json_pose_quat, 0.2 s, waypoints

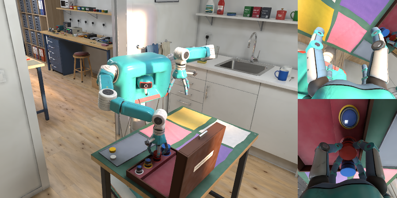R 560 -252 71, -1 0 -100, -84 54 1, 36, tips 0 -24 122, 26 0 122, 0 26 122, -23 0 122. L 389 26 319, 0 0 -100, 100 -9 0, 126, tips 0 73 123, 73 0 123, 0 -73 123, -73 0 123. Base. Camera 1367 -912 847, -74 54 -41, 58 81 2
{"right": {"position": [0.560, -0.252, 0.071], "rotation": [0.003, 0.482, -0.876, -0.001], "gripper": 0.036, "thumb": [0.000, -0.024, 0.122], "index": [0.026, 0.000, 0.122], "middle": [0.000, 0.026, 0.122], "ring": [-0.023, 0.000, 0.122]}, "left": {"position": [0.389, 0.026, 0.319], "rotation": [0.000, 0.737, 0.676, -0.002], "gripper": 0.126, "thumb": [0.000, 0.073, 0.123], "index": [0.073, 0.000, 0.123], "middle": [0.000, -0.073, 0.123], "ring": [-0.073, 0.000, 0.123]}, "base": [0.000, 0.000, 0.000]}

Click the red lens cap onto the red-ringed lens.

{"right": {"position": [0.561, -0.254, 0.070], "rotation": [0.003, 0.481, -0.877, -0.001], "gripper": 0.021, "thumb": [0.000, 0.000, 0.109], "index": [-0.009, 0.004, 0.101], "middle": [0.000, -0.009, 0.099], "ring": [0.011, 0.004, 0.102]}, "left": {"position": [0.390, 0.026, 0.319]}, "base": [0.000, 0.000, 0.001]}
